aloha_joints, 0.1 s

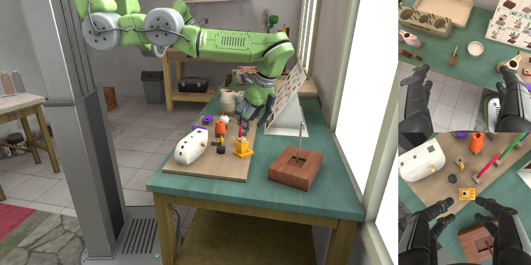R joints 8 12 69 4 56 -121 -2, 534 -194 153, -20 28 -94, 81 59 1, 39, tips 18 -28 147, 18 28 147, -18 28 147, -18 -28 147. L joints 62 -3 44 87 82 -135 96, 410 551 300, 57 2 -82, 4 -100 0, 126, tips 18 74 147, 18 -74 147, -18 -74 147, -18 74 147. Torso joints 809. Base. Camera 399 -1003 490, -4 91 -41, 100 2 -4
[1.084, -0.047, 0.775, 1.514, 1.425, -2.361, 1.668, 1.00, 0.018, 0.074, 0.147, 0.018, -0.074, 0.147, -0.018, -0.074, 0.147, -0.018, 0.074, 0.147, 0.133, 0.203, 1.196, 0.072, 0.980, -2.112, -0.039, 0.31, 0.018, -0.028, 0.147, 0.018, 0.028, 0.147, -0.018, 0.028, 0.147, -0.018, -0.028, 0.147, 0.809, 0.000, 0.000, 0.000]

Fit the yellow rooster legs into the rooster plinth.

[1.086, -0.049, 0.775, 1.515, 1.427, -2.362, 1.667, 1.00, 0.018, 0.074, 0.147, 0.018, -0.074, 0.147, -0.018, -0.074, 0.147, -0.018, 0.074, 0.147, 0.124, 0.205, 1.102, 0.113, 0.931, -2.024, -0.093, 0.31, 0.018, -0.028, 0.147, 0.018, 0.028, 0.146, -0.018, 0.028, 0.146, -0.018, -0.028, 0.146, 0.809, 0.000, 0.000, 0.000]
